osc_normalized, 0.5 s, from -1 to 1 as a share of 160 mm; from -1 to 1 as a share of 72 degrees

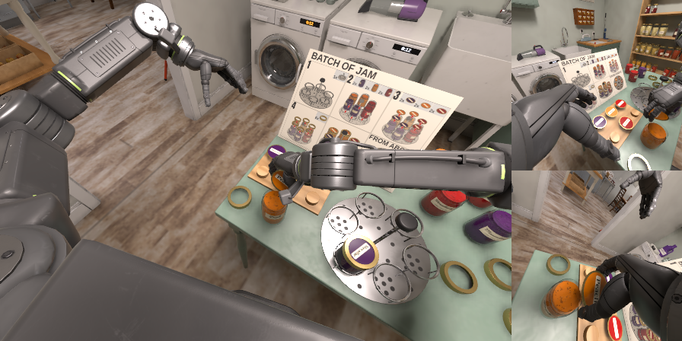R 404 46 153, -1 1 -100, 71 70 0, 56, tips 13 3 104, 20 71 105, 5 73 105, -8 34 54, -18 33 49. L 529 228 272, -41 -49 -77, -77 64 0, 81, tips 13 11 103, 18 -89 104, 4 -89 105, -10 -90 102, -24 -87 86. Base. Camera 123 23 601, 54 17 -82, 30 -95 0

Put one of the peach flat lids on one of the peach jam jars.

[-0.085, 0.035, -0.131, -0.040, -0.036, 0.000, -0.34, 0.000, 0.000, 0.000, 0.000, 0.000, 0.000, 0.000, 0.000, 0.000, 0.000, 0.000, 0.000, 0.000, 0.000, 0.000, 0.000, 0.000, 0.000, 0.000, 0.000, 0.000, -1.00, 0.000, 0.000, 0.000, 0.000, 0.000, 0.000, 0.000, 0.000, 0.000, 0.000, 0.000, 0.000, 0.000, 0.000, 0.000, 0.000, 0.000, 0.000]
